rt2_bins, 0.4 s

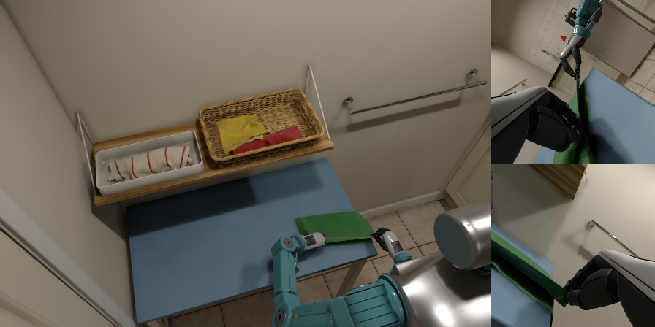R 389 -84 32, 67 8 -74, 74 -10 66, 0, tips 15 45 124, 22 51 126, 5 46 125. L 428 150 30, 31 -32 -90, 0 94 -33, 0, tips 15 -45 122, 22 -54 125, 3 -51 123. Base. Camera -132 550 1386, 60 -14 -79, -27 -96 -3

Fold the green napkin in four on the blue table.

0 127 128 126 128 126 128 255 128 128 128 128 128 128 128 128 128 128 129 125 128 130 128 255 128 128 128 128 128 128 128 128 128 128 128 128
